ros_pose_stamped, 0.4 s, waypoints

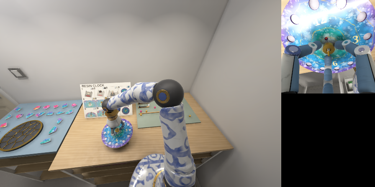R 385 274 88, 0 0 -100, -71 -70 0, 33, tips 0 -24 146, 21 12 146, -21 12 147. Base. Camera 25 143 704, 77 -8 -64, -10 -99 0
pose: {position: {x: 0.3854, y: 0.2745, z: 0.0885}, orientation: {x: -0.922, y: 0.387, z: 0.000, w: 0.000}}
gripper: {position: 0.0328}
thumb: {thumb_x: 0.0000, thumb_y: -0.0243, thumb_z: 0.1462}
index: {index_x: 0.0213, index_y: 0.0124, index_z: 0.1460}
middle: {middle_x: -0.0211, middle_y: 0.0121, middle_z: 0.1465}
base: {forward: 0.0000, left: 0.0000, turn_left: 0.000}

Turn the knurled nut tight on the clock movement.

pose: {position: {x: 0.3856, y: 0.2747, z: 0.0883}, orientation: {x: -0.922, y: 0.387, z: 0.001, w: 0.004}}
gripper: {position: 0.0229}
thumb: {thumb_x: 0.0000, thumb_y: -0.0185, thumb_z: 0.1462}
index: {index_x: 0.0183, index_y: 0.0104, index_z: 0.1460}
middle: {middle_x: -0.0157, middle_y: 0.0093, middle_z: 0.1466}
base: {forward: -0.0001, left: 0.0000, turn_left: 0.000}
